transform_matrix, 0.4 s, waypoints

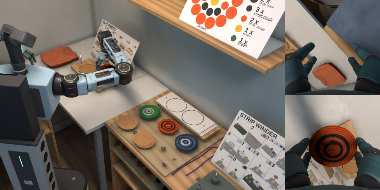R 462 -326 142, -1 0 -100, -31 95 0, 98, tips 19 -56 132, 19 58 132, -19 61 131, -19 -60 131. L 429 169 160, 4 -31 -95, 0 95 -31, 78, tips 19 47 131, 19 -47 131, -19 -47 131, -19 47 131. Base. Camera -1145 -723 1257, 78 8 -63, 12 -99 1
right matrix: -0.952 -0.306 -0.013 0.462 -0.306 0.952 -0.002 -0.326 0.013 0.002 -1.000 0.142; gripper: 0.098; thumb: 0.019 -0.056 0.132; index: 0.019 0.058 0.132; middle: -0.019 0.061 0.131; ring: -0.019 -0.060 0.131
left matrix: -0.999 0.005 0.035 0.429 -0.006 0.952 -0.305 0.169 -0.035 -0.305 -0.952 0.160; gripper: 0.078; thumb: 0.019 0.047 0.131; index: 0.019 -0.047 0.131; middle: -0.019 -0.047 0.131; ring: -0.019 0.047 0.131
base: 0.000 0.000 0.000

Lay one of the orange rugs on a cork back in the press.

right matrix: -0.783 -0.622 -0.005 0.572 -0.622 0.783 -0.001 -0.201 0.005 0.002 -1.000 0.141; gripper: 0.083; thumb: 0.019 -0.051 0.133; index: 0.019 0.049 0.134; middle: -0.019 0.049 0.134; ring: -0.019 -0.048 0.133
left matrix: -0.999 0.005 0.036 0.429 -0.006 0.952 -0.307 0.170 -0.036 -0.307 -0.951 0.159; ring: -0.019 0.047 0.132
